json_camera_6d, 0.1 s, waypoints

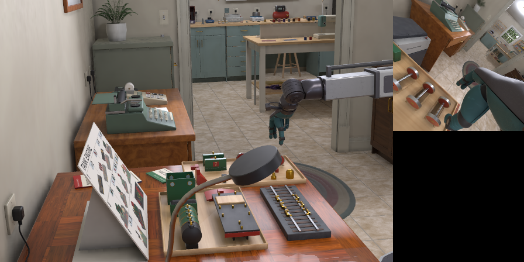R 303 28 1977, 3 96 27, -21 -25 94, 70, tips 15 5 122, 24 90 123, 6 90 123, -8 31 78, -19 32 71. Base. Camera 659, -3 -96 -26
{"arm": {"position": [0.303, 0.028, 1.977], "rotation": [-0.978, 0.083, -0.192, -0.207, -0.255, 0.945], "gripper": 0.070, "thumb": [0.015, 0.005, 0.122], "index": [0.024, 0.090, 0.123], "middle": [0.006, 0.090, 0.123], "ring": [-0.008, 0.031, 0.078], "little": [-0.019, 0.032, 0.071]}, "base": [0.000, 0.000, 0.000]}

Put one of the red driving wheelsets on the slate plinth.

{"arm": {"position": [0.304, 0.050, 1.965], "rotation": [-0.994, 0.060, -0.092, -0.105, -0.258, 0.960], "gripper": 0.070, "thumb": [0.015, 0.005, 0.122], "index": [0.023, 0.090, 0.123], "middle": [0.006, 0.091, 0.123], "ring": [-0.009, 0.031, 0.078], "little": [-0.018, 0.033, 0.071]}, "base": [0.000, 0.000, 0.000]}
